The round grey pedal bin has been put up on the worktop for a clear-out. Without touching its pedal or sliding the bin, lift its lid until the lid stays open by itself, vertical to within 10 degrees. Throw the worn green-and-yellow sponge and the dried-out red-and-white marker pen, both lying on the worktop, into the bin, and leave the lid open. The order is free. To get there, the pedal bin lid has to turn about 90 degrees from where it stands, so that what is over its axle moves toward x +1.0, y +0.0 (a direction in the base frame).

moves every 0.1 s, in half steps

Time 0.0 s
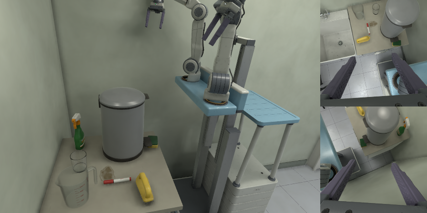C526 R492525582487590458403498525080e562499585 L546525447456590501490494599080e585500511

R500500500500500500497
R499504496500498502500 L493510494502502502500
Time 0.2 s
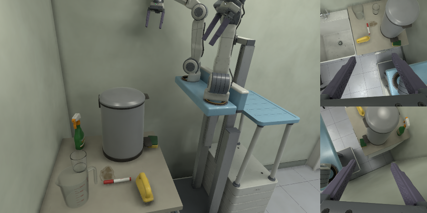C526 R492525582487590458403498525077e562499585 L546525447456590501490494599080e585500511

R498512489499492504493 L480528488503504505500
R496524479496486509500 L462556478504508509500
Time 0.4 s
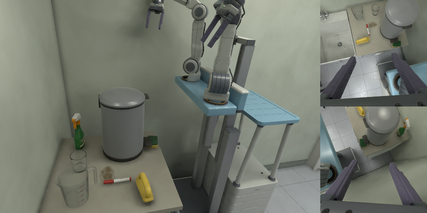C526 R491526581487590458403497522071e562499585 L544528446455589503491493599080e585500511

R494538468495478515491 L441586468506512511500
R492550458492470519500 L428608465507514516500
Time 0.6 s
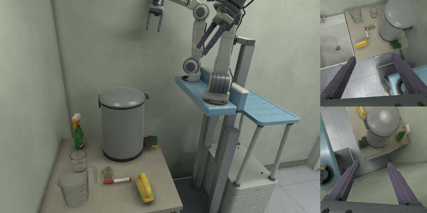C526 R491530579486588455402492516062e564499584 L539536443452588506496491599080e585500509

R490560449491466523492 L420622463507514518500
R489566445491462525500 L417628467504512521500
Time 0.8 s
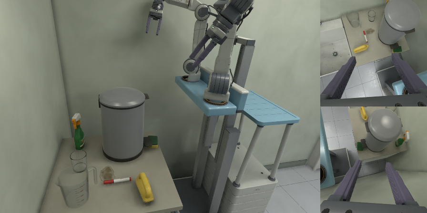C526 R490535574485586451401486505054e566499584 L532546440448585510500488599080e585499505

R491570445490462527492 L416630471502510521500
R493570445489462526500 L416630473500508520500
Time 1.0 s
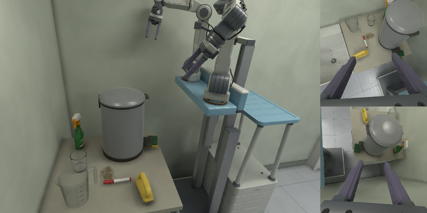C526 R489541569484583447403478494046e568499583 L525558437443581513504488599080e584499500

R493570445489462526496 L417632477500506518495
R492568447487462526500 L418634481500504518500
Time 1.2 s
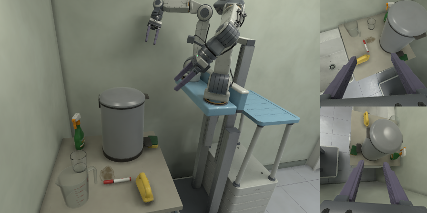C526 R489546566484581443405472487042e569499583 L519566436440579514507488599076e582499494

R492568449486462528500 L417634485499502516492
R494568450486462528500 L419636487499502514500
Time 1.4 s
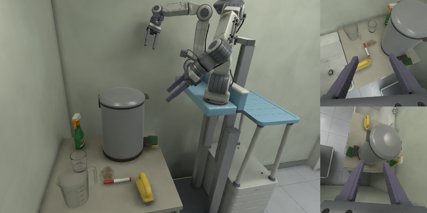C526 R488552561485577438409464477042e569499584 L512578434436575515508488599068e579499487

R494568450486462528500 L418636489500500512494
R496568448488462528500 L420638490498498510500
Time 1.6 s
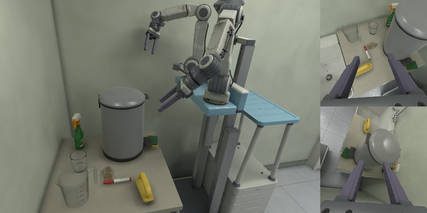C526 R487559556486572432418454467042e567499584 L503592433433572515509488599062e574501478

R497570446488464528500 L420638492498498508494
R499570447488464528500 L422638494497496505500
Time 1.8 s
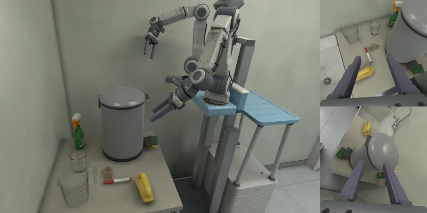C526 R487565551488569428426446460042e564499585 L497604433431571515509488599056e568505469

R499572447488464530500 L424640495497496504496
R499572447488464530500 L423640497498494502500
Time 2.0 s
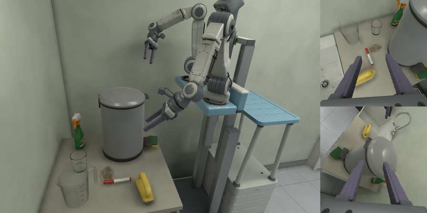C526 R487572546490565425436438455042e560499586 L490616432431571514508489599052e560510461

R501572445488464530500 L425640497498494500500
R501570445490466531500 L425642497496492499500
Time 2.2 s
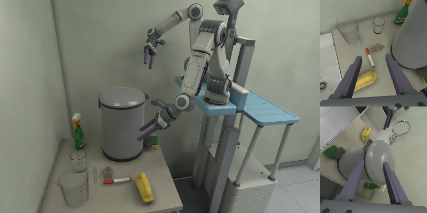C526 R487578541493561421446431451042e555499586 L484628432431571512506489599052e552517454

R503570445490466531500 L425642497496490499500
R503570445490466531500 L425642499494490499500
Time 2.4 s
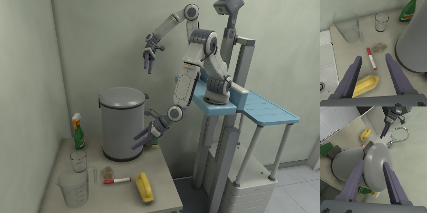C526 R487584536495558419458425449042e548500586 L477641432431571510504490599052e543526449

R503572444490468531500 L425642499494488499500
R503572444492468531500 L429640498492488498500
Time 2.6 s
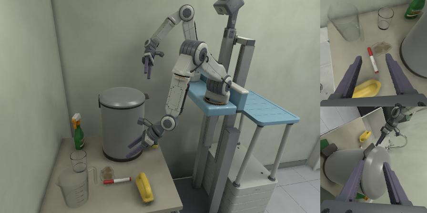C526 R487590532498556417470420448042e541501586 L471653432431572506501492600052e535535447

R505572444492468531500 L433638497490486500500
R505568446492470531500 L437630497490486500500
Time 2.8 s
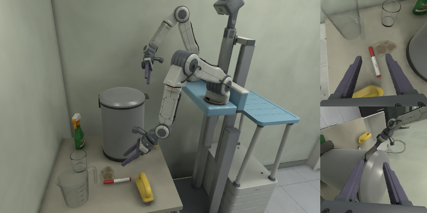C526 R488596527501554416482417447042e533503584 L466665432431573502497494600052e528546446

R505564448492472529500 L442622496490486500500
R505552456493478525500 L452604494492488500500
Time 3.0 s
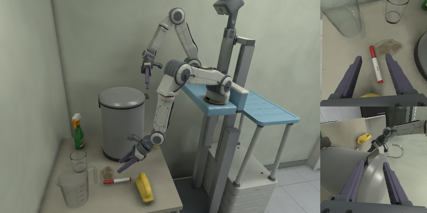C526 R488602522504552414494415448042e526506582 L461675432432573497493497600052e522556446

R504540468494484519500 L462584494492490500500
R502526480495490513500 L475556495
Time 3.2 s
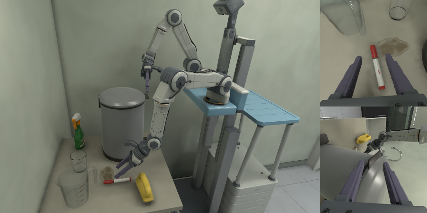C526 R488605519505550414501414450042e522509580 L458683432432573494490499600052e518564447

hold
R501504496500498502500
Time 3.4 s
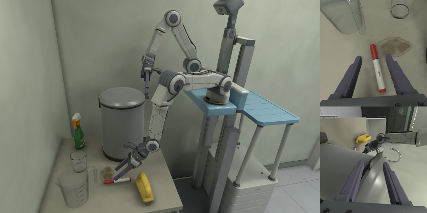C526 R488606519505550413503413450042e520510579 L457685431432573493490500599052e517568448

R500500500 L498500500
hold
hold
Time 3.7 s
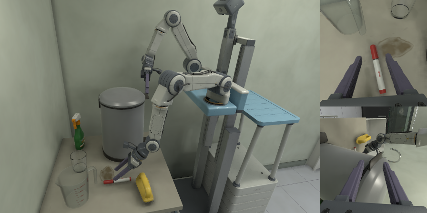C526 R488606519505550414503413450042e520510579 L457685432432573493490500599052e517568448

R500504490 L492516500500498500500
R502510480 L485534501
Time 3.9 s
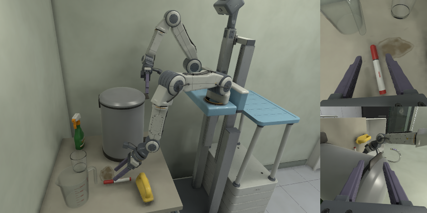C526 R488607518505550414503413450042e520510579 L456686432432573493489500599052e516568448

R502514470 L479550502
R502516468 L479550502
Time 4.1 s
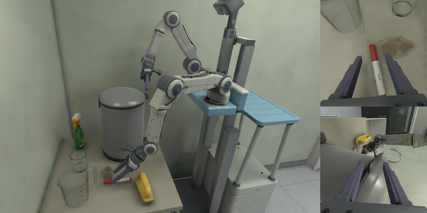C526 R488608515505550414503413450042e519511577 L454691432432573493489500599052e515573449

R502516470 L482544500
R504516470 L485534501
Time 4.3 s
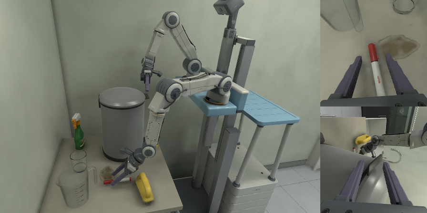C526 R489609513505550414503413450042e518512576 L453693432432573492489500599052e515577449

R504514472 L490522500
R503512476 L494512501500500500460
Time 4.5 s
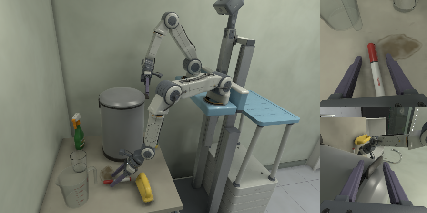C526 R489611511505550414503413450042e517513574 L452696432432573492489500599052e514580449

R502508482 L496506499500500500460
R500506488 L498502500500500500460
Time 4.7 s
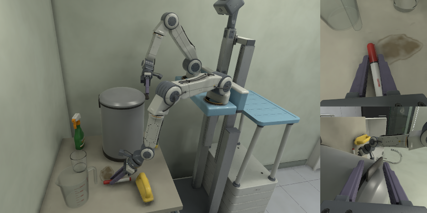C526 R489612508505550414503413450042e516513573 L451697432432573492489500599020e514581450

L500500500500500500480
hold
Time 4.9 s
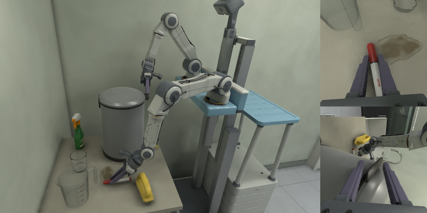C526 R489612508505550414503413450042e516513572 L451697432432573493489500599019e514581450

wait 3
R500486500501504496500 L500488500
R498472498502508490500 L500474500
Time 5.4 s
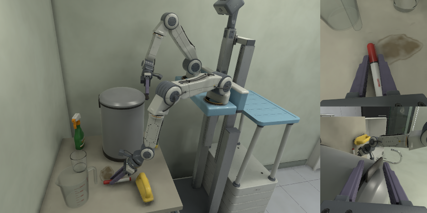C526 R489612508505550414503413450042e516513572 L451697432432573492489500599019e514580450

R496452497505512485500 L500450500
R495438497506514479500 L500432502
